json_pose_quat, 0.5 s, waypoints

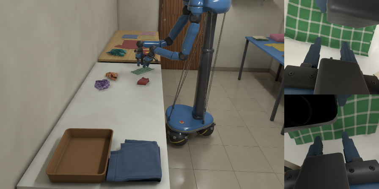R 560 -66 63, -3 2 -100, 67 74 0, 45. L 500 -13 67, 30 -27 -91, -66 -75 0, 45. Base. Camera 515 2390 950, 1 -89 -45, -100 -2 2
{"right": {"position": [0.560, -0.066, 0.063], "rotation": [0.019, -0.358, -0.933, -0.005], "gripper": 0.045}, "left": {"position": [0.500, -0.013, 0.067], "rotation": [0.073, 0.915, -0.347, 0.193], "gripper": 0.045}, "base": [0.000, 0.000, 0.000]}

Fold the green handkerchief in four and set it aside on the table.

{"right": {"position": [0.563, -0.063, 0.021], "rotation": [0.017, -0.351, -0.936, -0.004]}, "left": {"position": [0.502, -0.011, 0.025], "rotation": [0.072, 0.917, -0.341, 0.193]}}
